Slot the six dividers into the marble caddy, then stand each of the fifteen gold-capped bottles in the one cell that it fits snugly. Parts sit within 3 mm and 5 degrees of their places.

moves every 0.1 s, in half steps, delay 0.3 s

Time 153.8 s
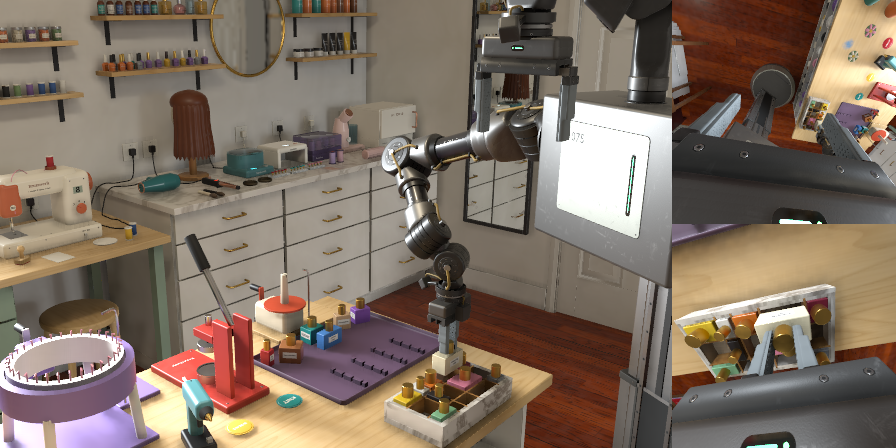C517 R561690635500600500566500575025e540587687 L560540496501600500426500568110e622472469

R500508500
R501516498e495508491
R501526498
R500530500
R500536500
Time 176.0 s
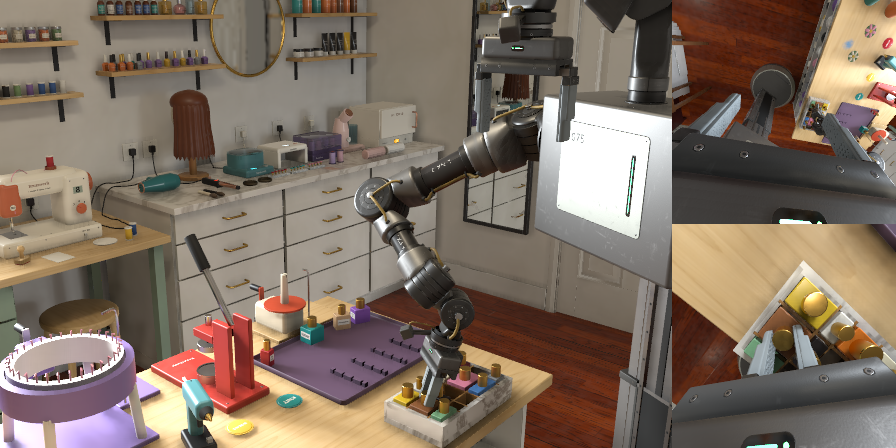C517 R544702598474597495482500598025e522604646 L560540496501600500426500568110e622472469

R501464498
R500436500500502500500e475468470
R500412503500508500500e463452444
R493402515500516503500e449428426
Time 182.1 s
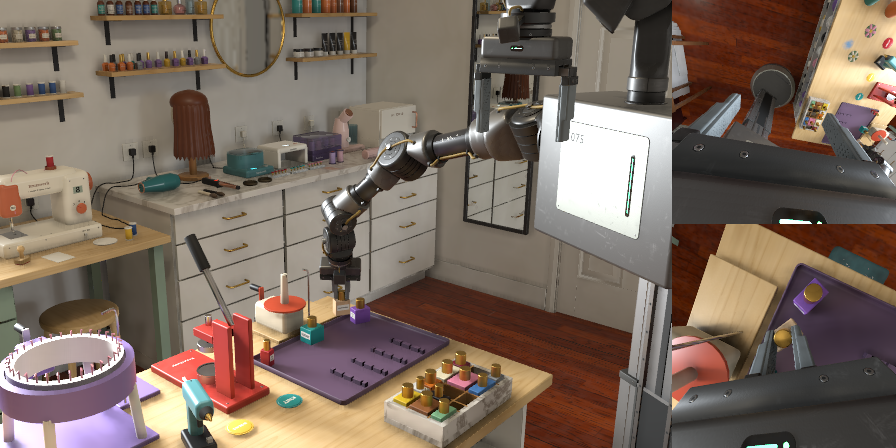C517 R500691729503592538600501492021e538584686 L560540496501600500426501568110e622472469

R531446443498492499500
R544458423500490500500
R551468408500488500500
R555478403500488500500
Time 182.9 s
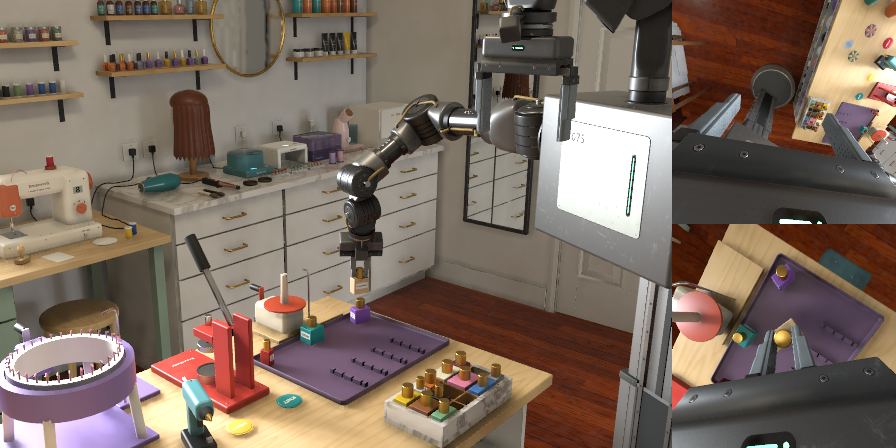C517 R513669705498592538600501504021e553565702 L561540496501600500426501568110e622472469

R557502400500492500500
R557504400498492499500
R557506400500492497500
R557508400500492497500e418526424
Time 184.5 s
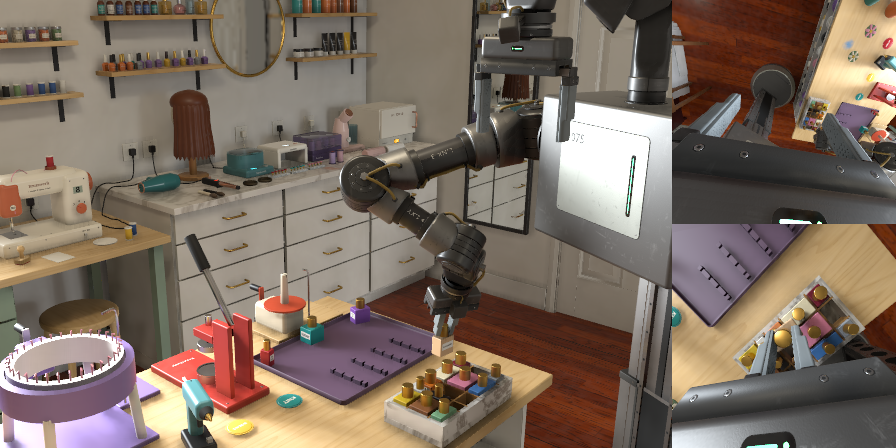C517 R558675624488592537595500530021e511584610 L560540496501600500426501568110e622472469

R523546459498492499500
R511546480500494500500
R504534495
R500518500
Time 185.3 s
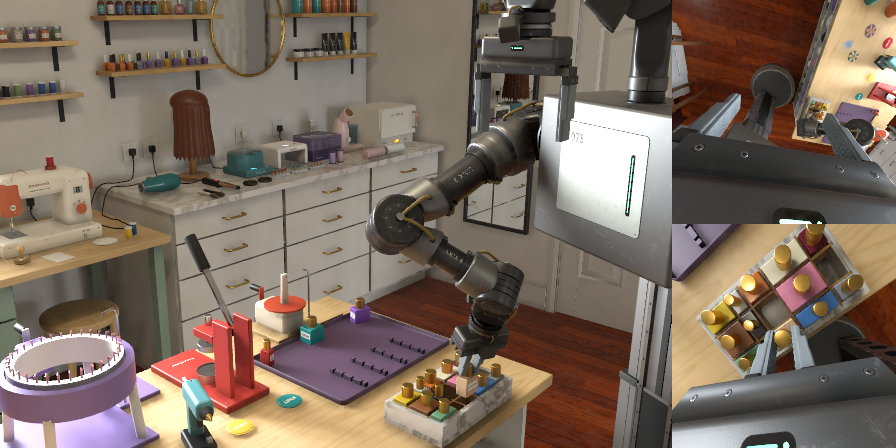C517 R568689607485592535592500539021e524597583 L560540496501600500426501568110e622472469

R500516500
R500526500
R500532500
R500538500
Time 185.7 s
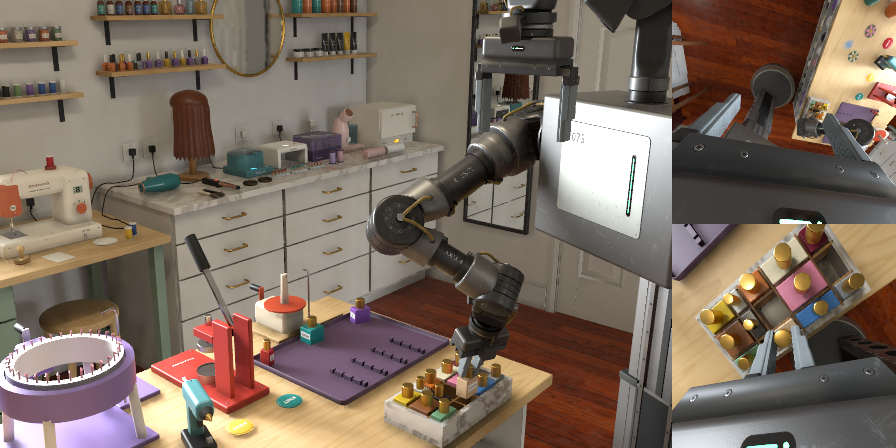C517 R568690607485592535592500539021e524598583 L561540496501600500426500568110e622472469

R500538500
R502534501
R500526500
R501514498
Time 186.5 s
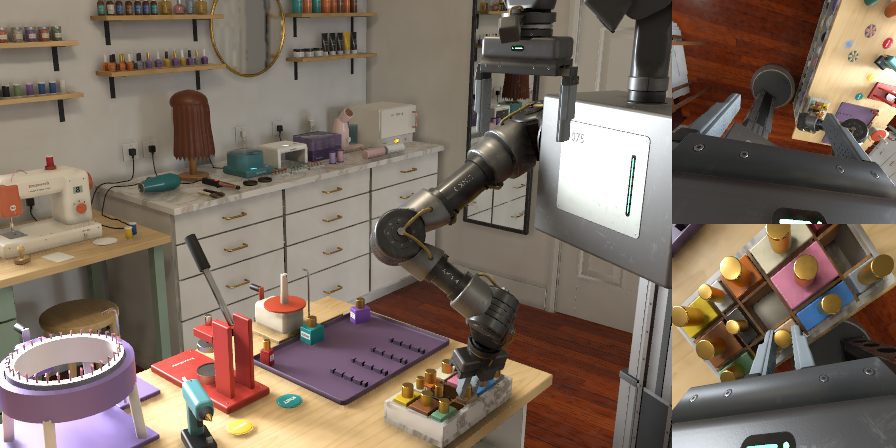C517 R568701607485592535592500539021e526605588 L560540496501600500426500568110e622472469

R500500500500500500508
hold
hold
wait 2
R500488500
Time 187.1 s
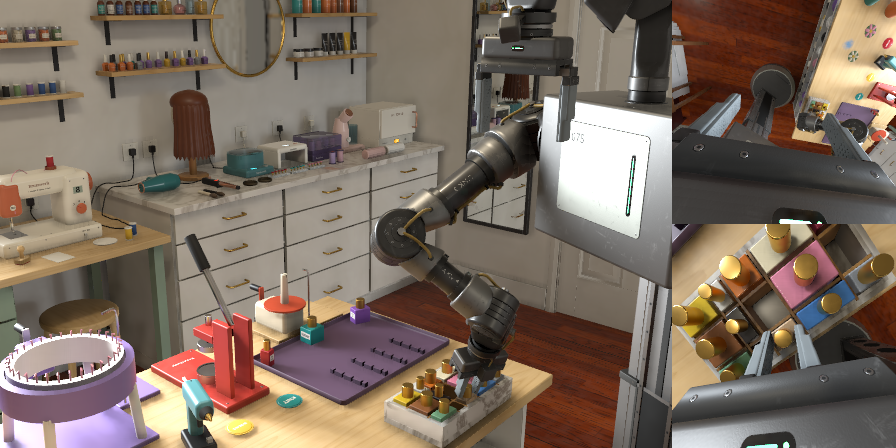C517 R568701607485592535592500539029e526605588 L560540496501600500426500568110e622472469

R500466500
R499440502
R500422503
R491418511e482436468
R478424524503500500500e478432482
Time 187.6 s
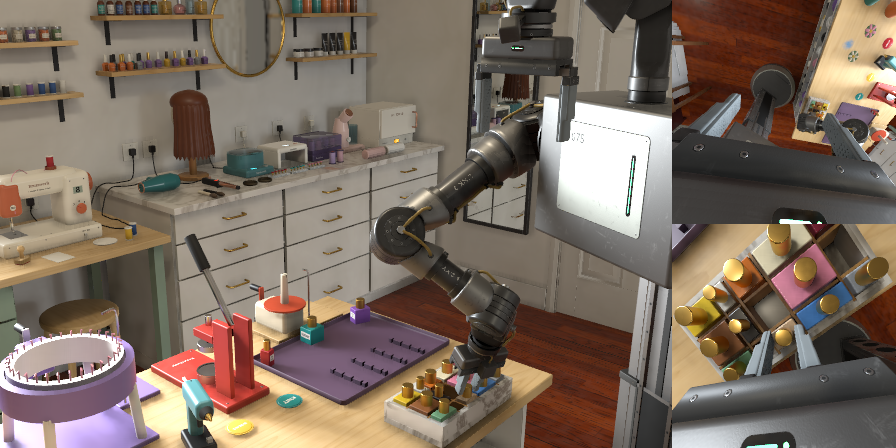C517 R568698607485592535592500539029e526604587 L560540496501600500426500568110e622472469

R462436544504500501500e464440522
R446448564e451446574
R433458577504500501500e443450619
R428468583e448450651
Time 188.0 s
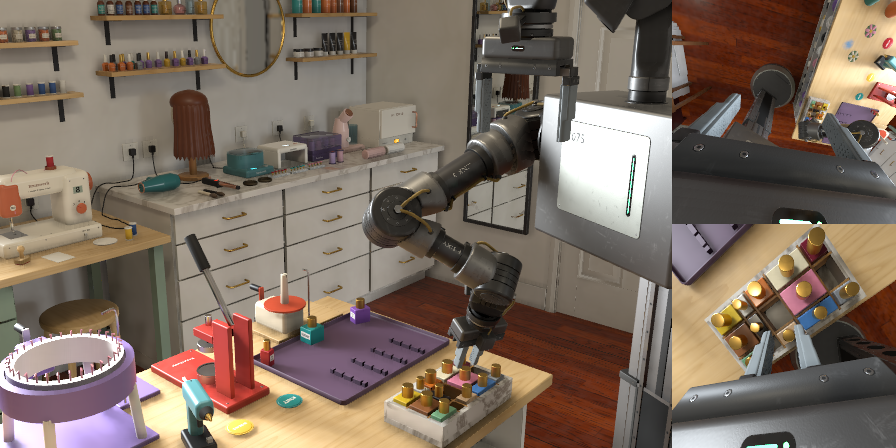C517 R566682609485592535592500539029e522592582 L561540496501600500426500568110e622472469

R425478586503502503511e458448667
R425482586
R425486586503500503500
R425488586
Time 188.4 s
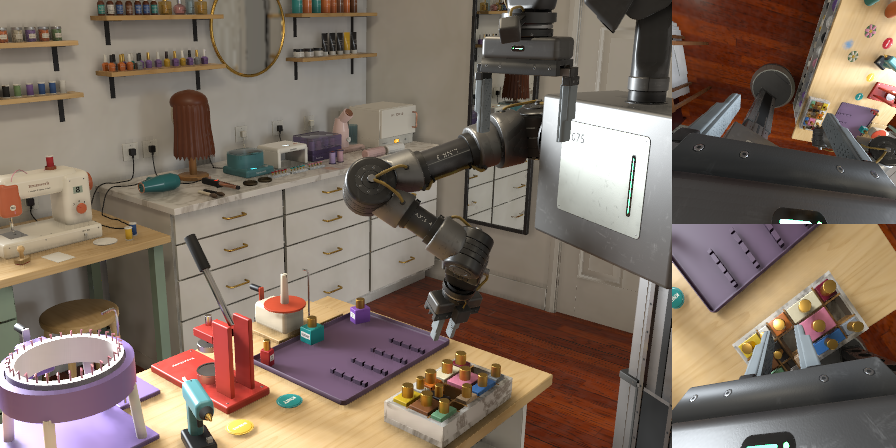C517 R553673623485591538592499539029e512581604 L560540496501600500426500568110e622472469

R425492586e538452679
R424494585502500501500e555468670
R424496588504498501500e565482652
R425496586e574492634
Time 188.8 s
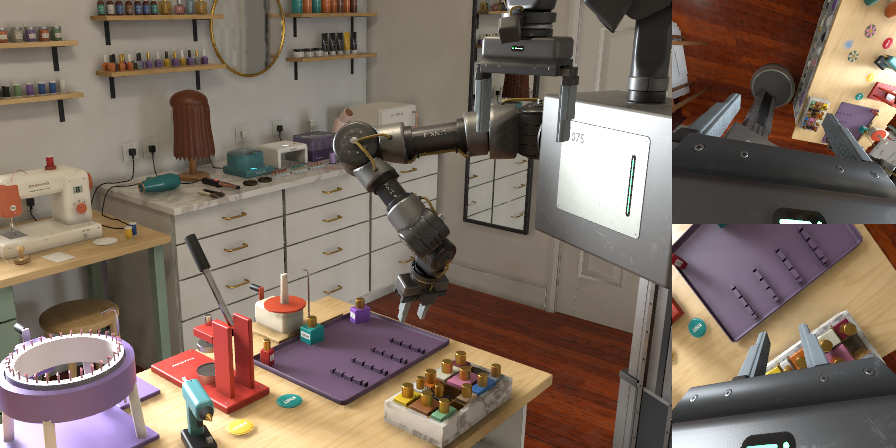C517 R538670641484590539592500538040e510569640 L560540496500600500426500568110e622472469

R424498585503500503500e577504618
R424500585e574510596
R424502585503500503500e560508572
R424506585503498503500e548508552
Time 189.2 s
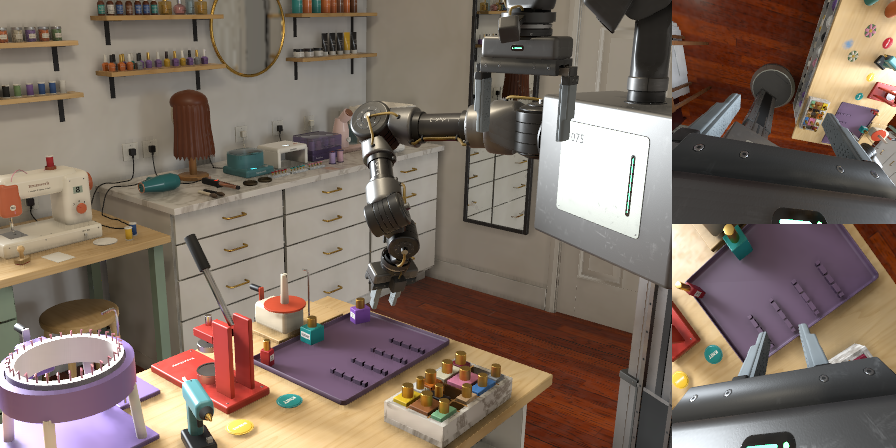C517 R522670659484590541592499539040e523564672 L560540496501600500426500568110e622472469

R424510585
R425512584503498503500
R424518582
R425526581503500503500
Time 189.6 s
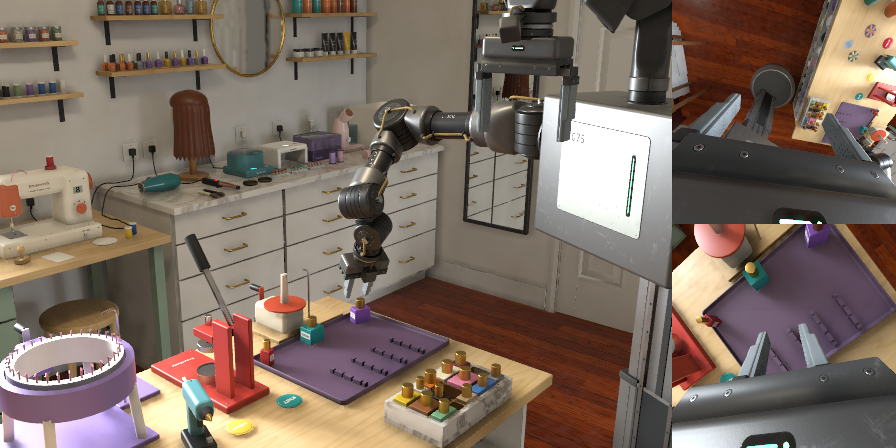C517 R506670677483589542592500538040e536566688 L561540496500600500426500568110e622472469

R429536576e487532482
R435550568503498503500
R448566555
R461576536503498503500
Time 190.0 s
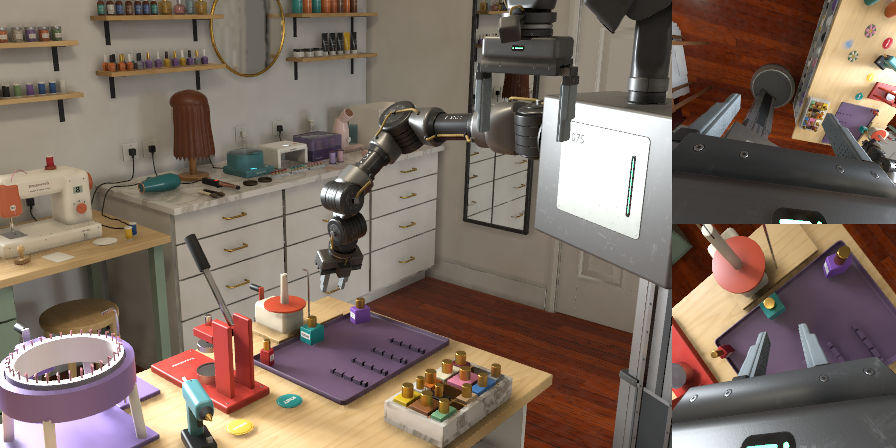C517 R491674695482588544592500538040e538568690 L561540496500600500426500568110e622472469

R476574517
R490564502
R497544495
R501520493
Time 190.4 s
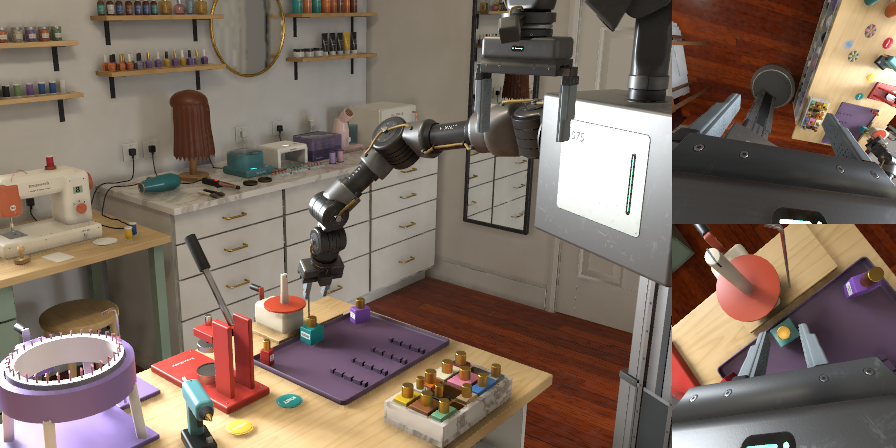C517 R481685708482587546592499538040e533578683 L560540496501600500426500568110e622472468

hold
hold
hold
hold
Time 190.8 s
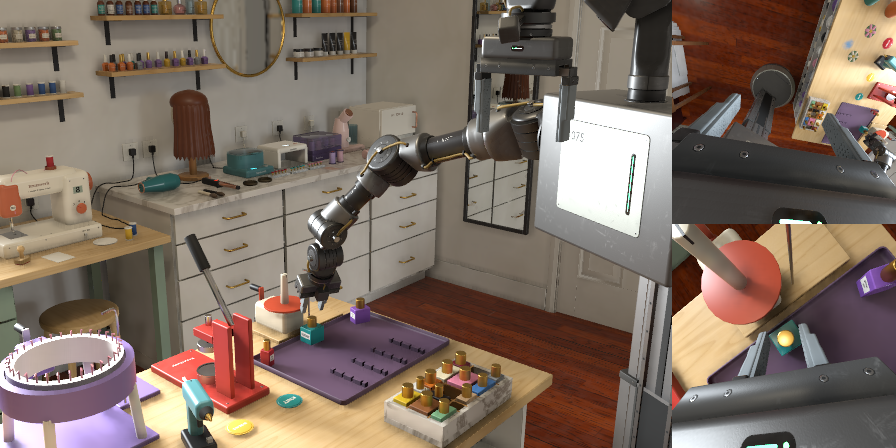C517 R479695708481587546592500539040e531585678 L560540496501600500426500568110e622472468

hold
R498502499
hold
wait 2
R498500499500488500500
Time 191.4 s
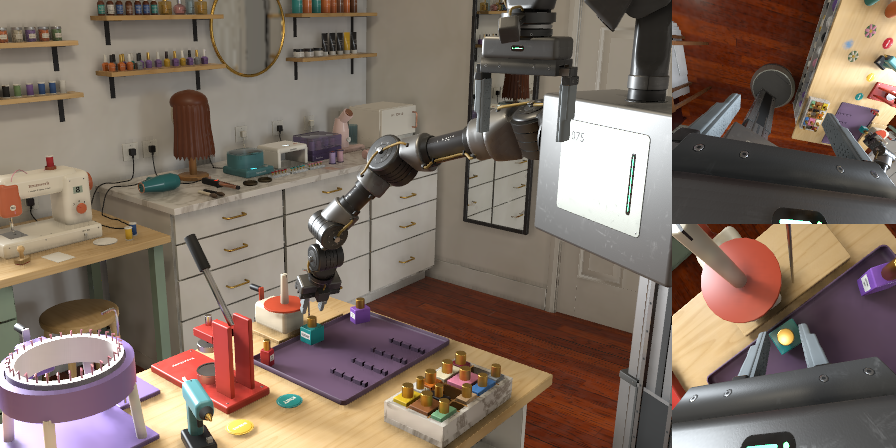C517 R479695708481587546592500539040e531585677 L560540496501600500426500568110e622472468

R498502499500474500500
R501502498500468500500
R500502500500466500500
R498502499499466502500
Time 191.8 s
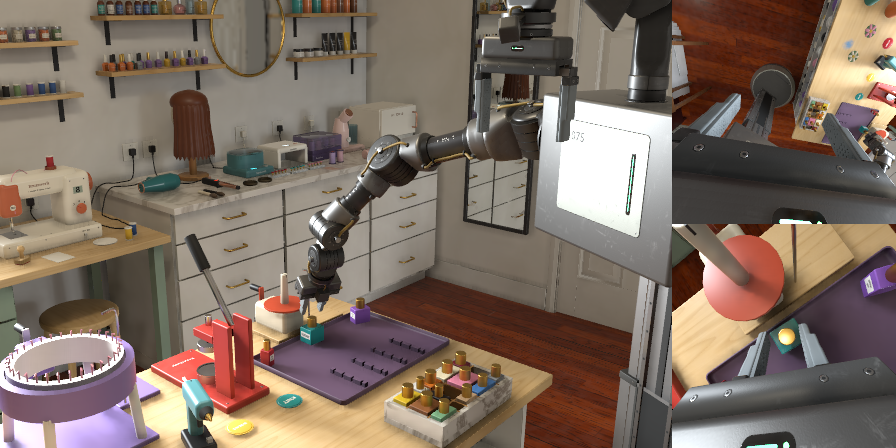C517 R479695708478587545590500544040e531585678 L560540496501600500426500568110e622472468

R498504499500470500500
R500516497500480500500
R500530500
R500538500
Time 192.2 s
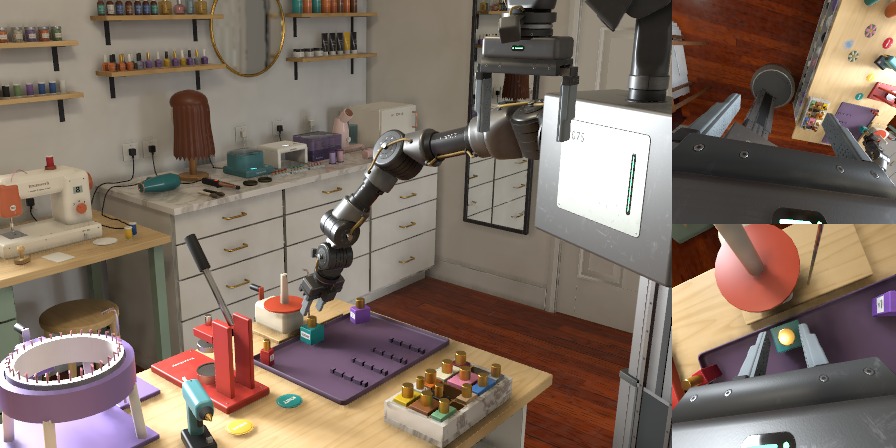C517 R479696708468587538577500564040e535583683 L561540496501600500426500568110e622472468

R500534497
R500524500
R500514500
hold
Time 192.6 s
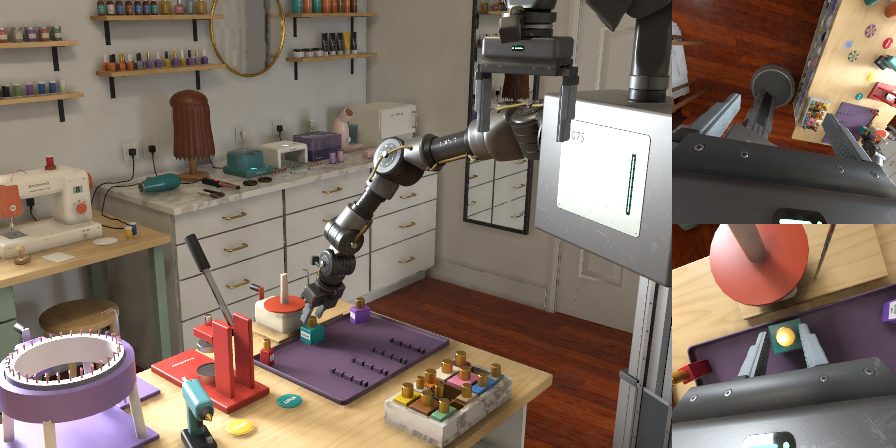C517 R478702708466587537573500568040e535587682 L560540496501600500426500568110e622472468

hold
hold
R500500500500500500460
hold
hold
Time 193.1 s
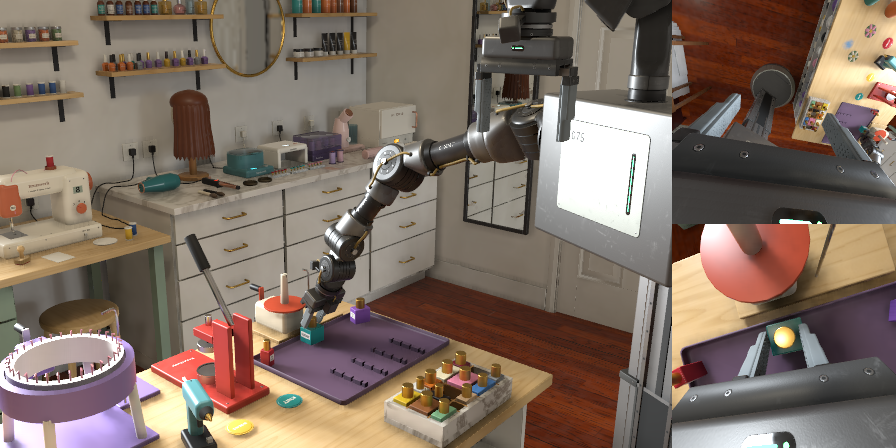C517 R478704708466587536573500568040e535590679 L561540496501600500426500568110e622472468

R501498498
hold
hold
R500486500
R500464500
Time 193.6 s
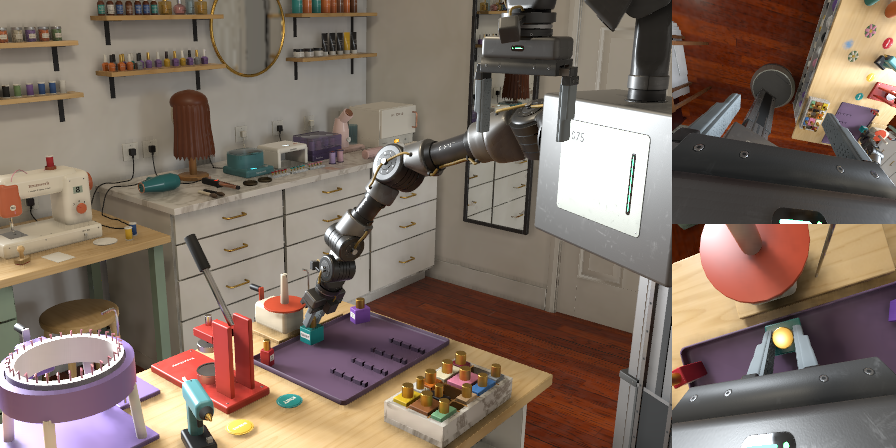C517 R478704708466587536573500568025e535590679 L560540496501600500426500568110e622472468

R502436501
R500410500
R500396500
R501390498
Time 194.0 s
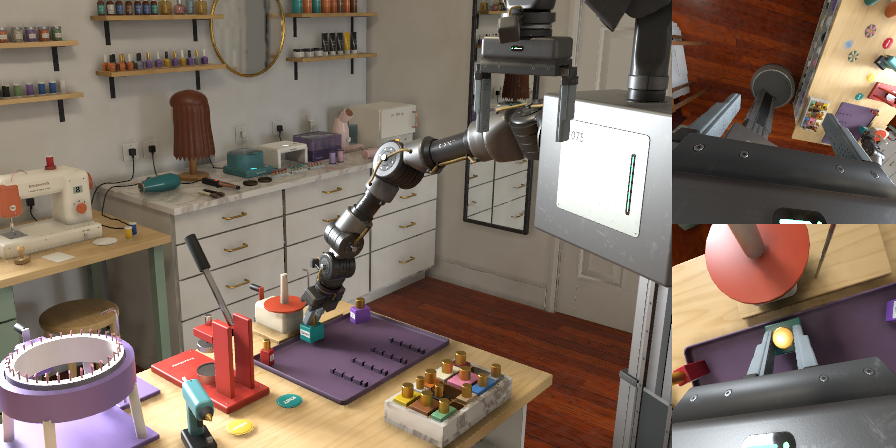C517 R478701707466587537573500568025e535587681 L560540496501600500426501568110e622472468

R505398494500494500500
R510410485500484500500
R522430469500474500500
R539444452500466500500
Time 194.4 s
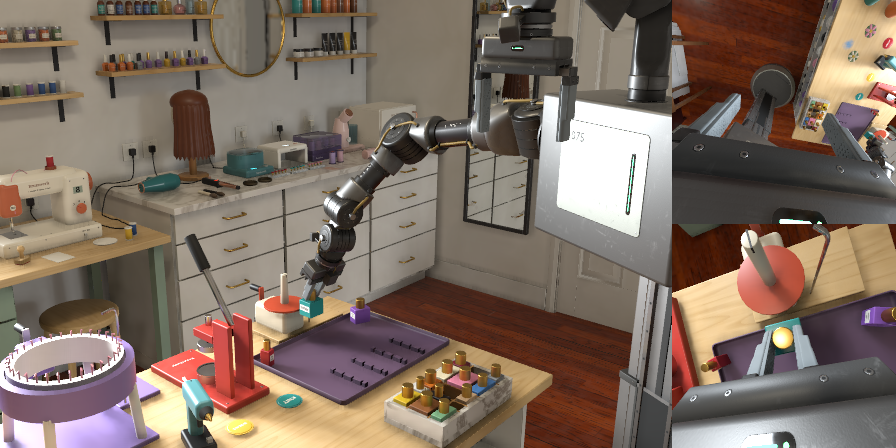C517 R479682707466587536573500568025e541573692 L560540496501600500426501568110e622472468

R551460436500462500500
R562474426500460500500
R568486416498460499500
R571494411498460499500
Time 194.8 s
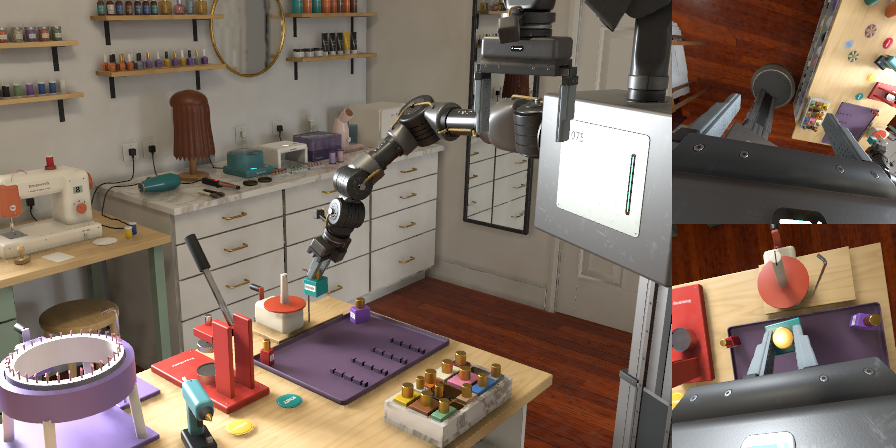C517 R483666702460587531561500579025e553564702 L560540496501600500426501568110e622472468

R574502411500462500500
R578506409500462500500e534502515
R578510409498462499500
R575510409497462500500
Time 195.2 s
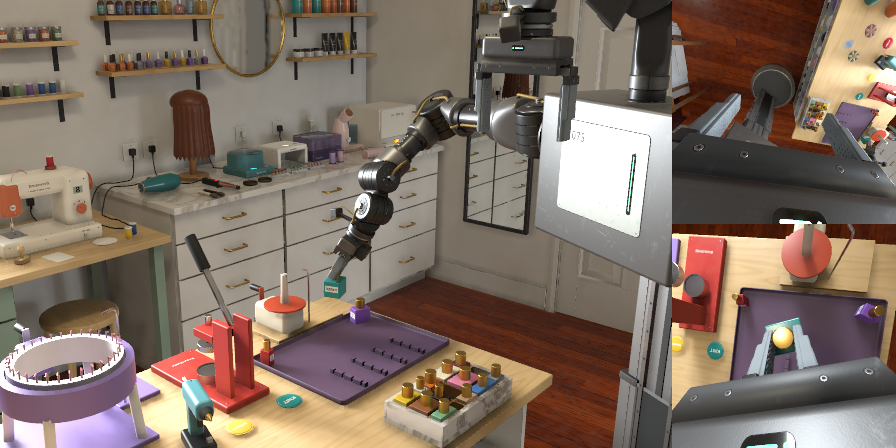C517 R496662685454587519537500593025e564562708 L561540496501600500426501568110e622472468

R578512409498464499500
R578514409500464500500
R575516409500464500500
R577518411499464502500
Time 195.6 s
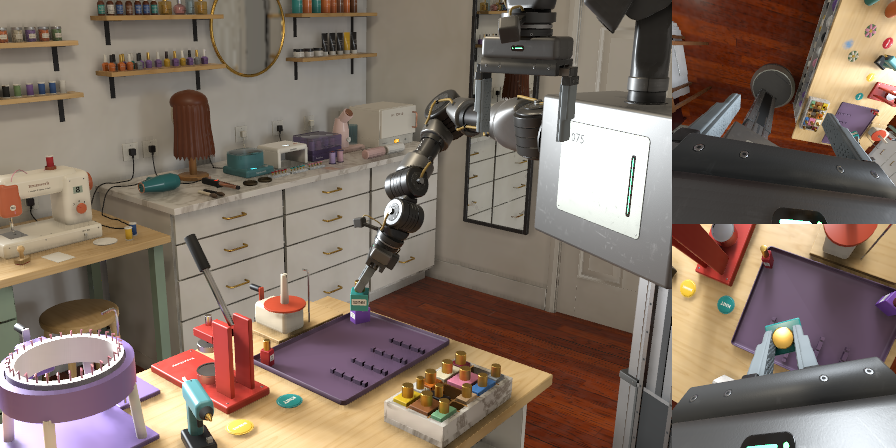C517 R512664667451587506511500599025e569563710 L560540496501600500426500568110e622472469

R578518409497464500500e465540480
R580518410498462499500e466560475
R577520413500462500500e474584472
R576520415499462502500e479600465
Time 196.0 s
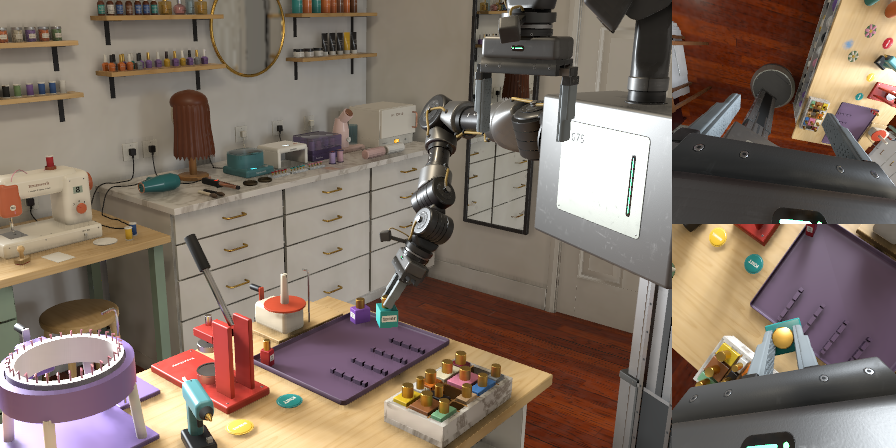C517 R527667648451587493486499599025e564566708 L560540496501600500426500568110e622472469

R574522418499462502500
R567522423500460500500
R562524432502460501500
R549526445499462502500
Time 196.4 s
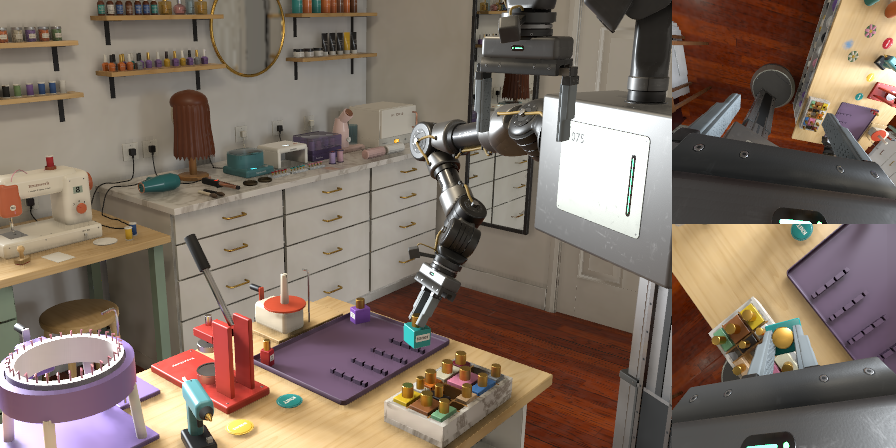C517 R544671630455587480460500592025e558582702 L560540496501600500426500568110e622472469

R537534460499470502500
R519544479500480500500
R509550492501490498500
R501548498
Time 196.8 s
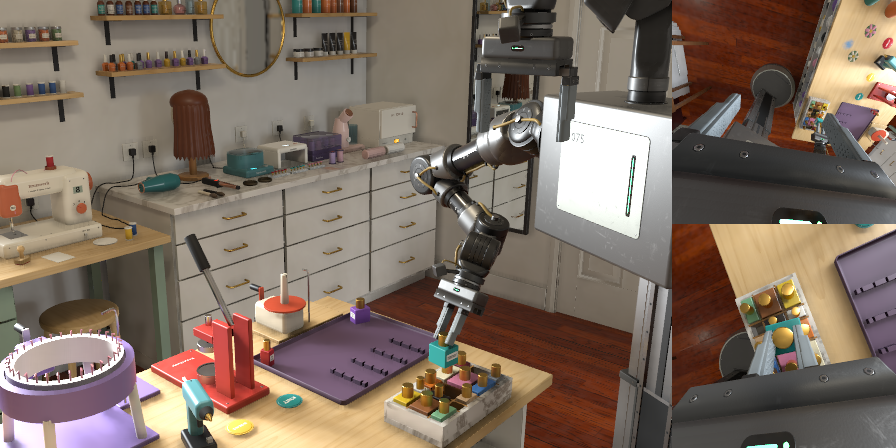C517 R556676616461587468437500577025e559598695 L560540496501600500426500568110e622472469

R500536500
hold
hold
hold
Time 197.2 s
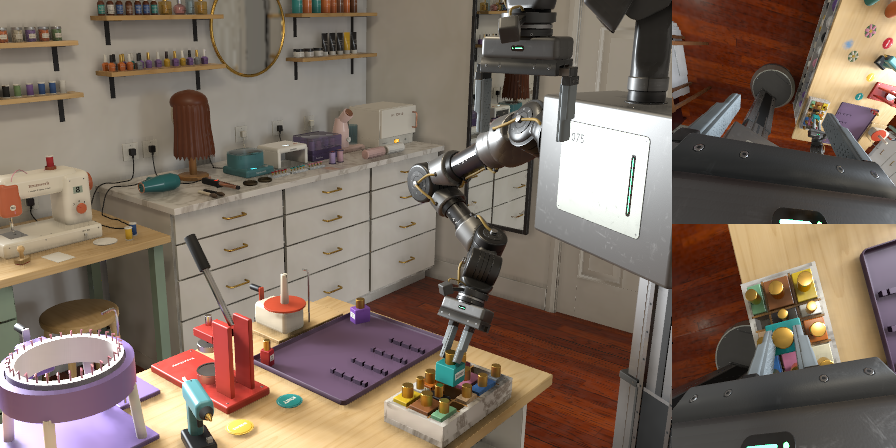C517 R559686614465587465430500571025e557602692 L560540496501600500426500568110e622472469

hold
hold
hold
hold
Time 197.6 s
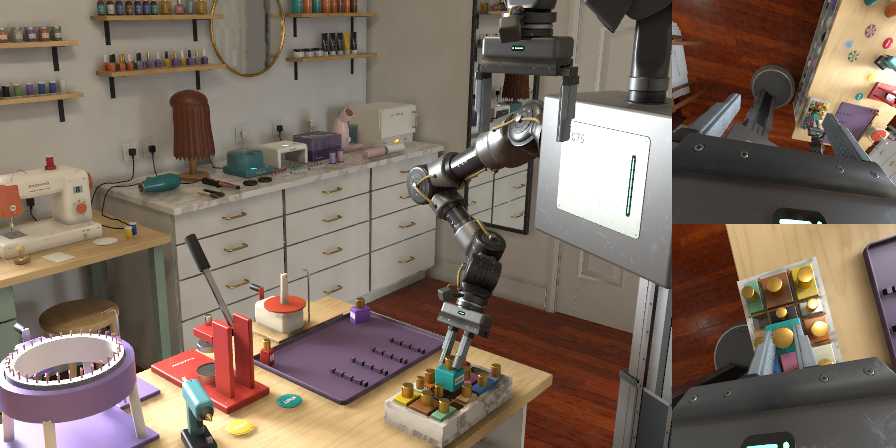C517 R559688614465587465430500571025e557602692 L560540496501600500426500568110e622472469

R502508501e492502494
R502518501
R500528500
R500532500
R500538500
R500538500
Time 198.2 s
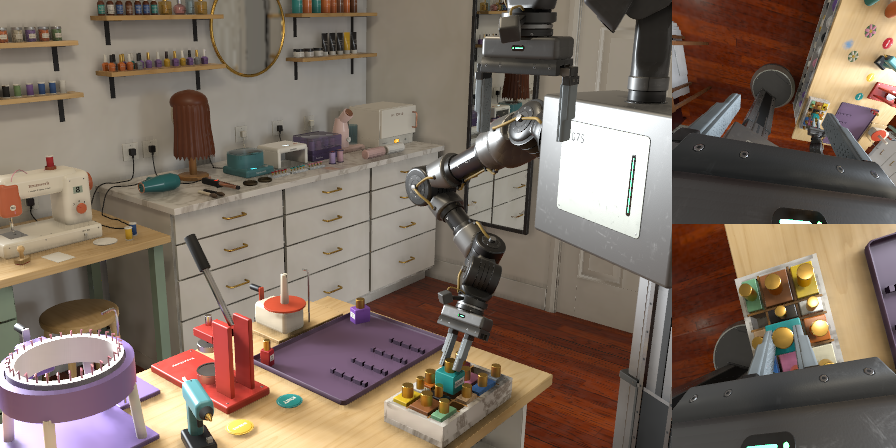C517 R559691614465587465430500571025e556603690 L561540496500600500426500568110e622472469

R500534500
R500526500
R502514501
hold
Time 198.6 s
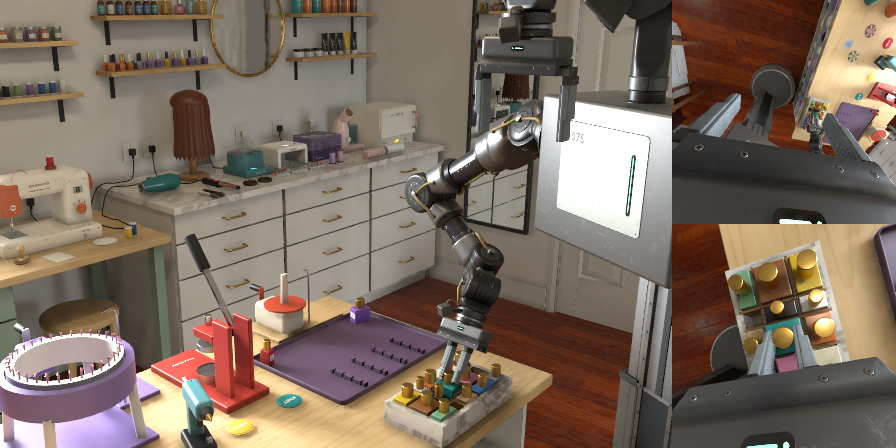C517 R559698614465587465430500571025e555607688 L560540496501600500426500568110e622472469

hold
hold
R500500500500500500510
R500500500500500500508
hold
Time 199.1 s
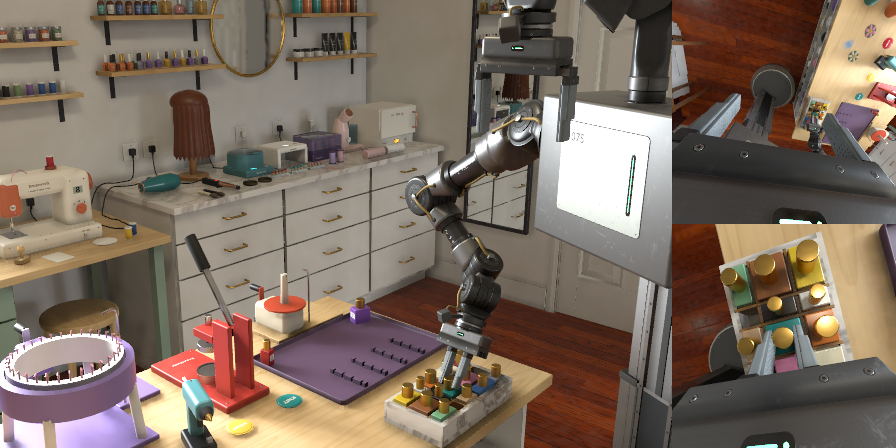C517 R559701614465587465430500571025e555608687 L560540496501600500426500568110e622472469

hold
R500488500
R500466500
R500440500500502500500
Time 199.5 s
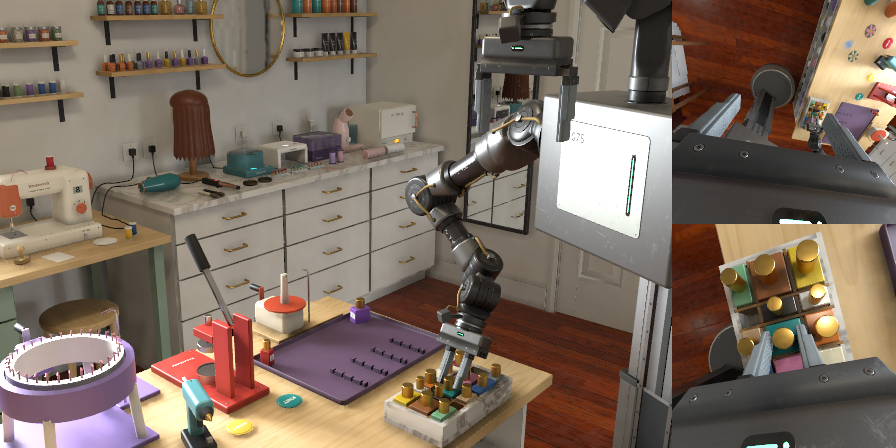C517 R559701614465587465430500571033e555608687 L560540496501600500426500568110e622472469

R500420503500506500500
R494418513501514498500e509468528
R486428530503524497500e513468526
R478446549503532497500e513462528
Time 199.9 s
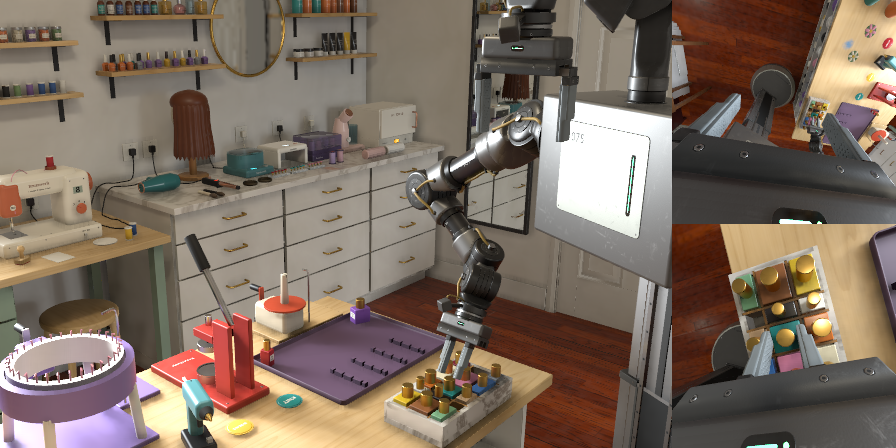C517 R559692614465587465430500572033e556605689 L560540496501600500426501568110e622472469

R473462568503536497500e512446533
R466476583503538497500
R463488591503540497500
R462498598504540495507
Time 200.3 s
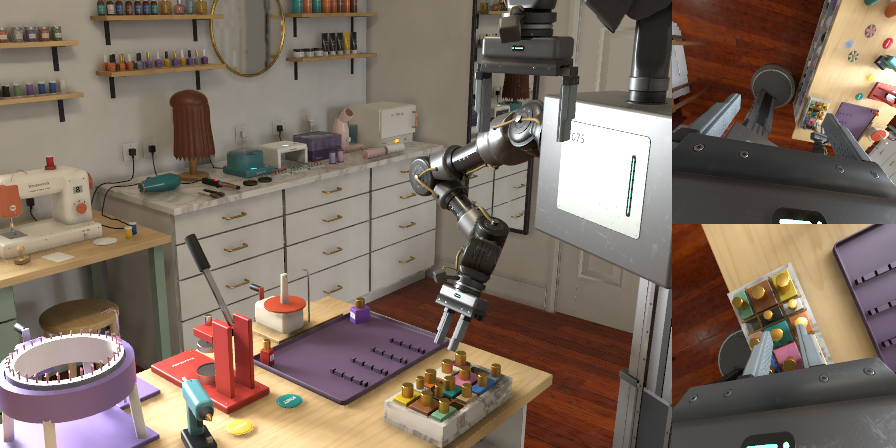C517 R556679621461588474444500583033e558598695 L561540496501600500426500568110e622472469

R461504602502540494500
R460508607502538494500
R462512611501538493500
R462516611501538493500
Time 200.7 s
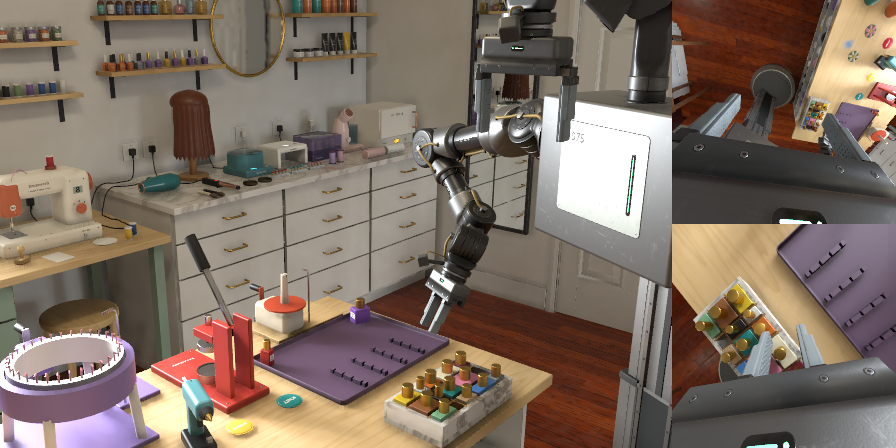C517 R548677640458590487469500595039e560582703 L560540496501600500426500568110e622472469

R461518610499538494500
R459520611501538496500
R462522608501538493500
R460522607499538494500
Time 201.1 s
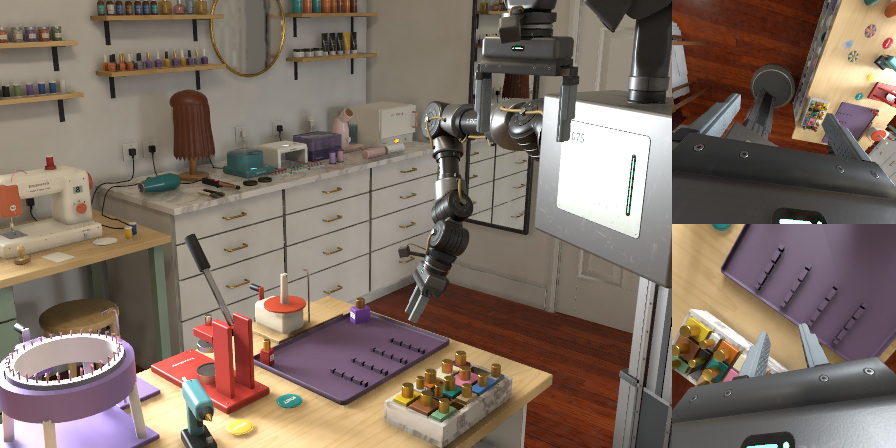C517 R540680663460592498495500600040e566567708 L561540496500600500426500568110e622472469

R460522607499536494500
R461524610499538494500
R462524608499538494500
R463524606499538494500
